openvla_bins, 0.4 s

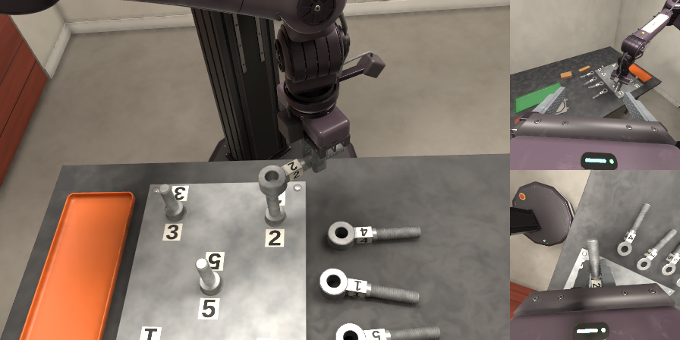R 88 -19 725, 12 58 80, 47 68 -56, 18. L 333 -350 527, -43 90 -1, -80 -37 48, 110. Camera 695, -12 -58 -80

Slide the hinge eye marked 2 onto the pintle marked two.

123 133 135 128 127 127 0 129 128 128 128 128 128 255
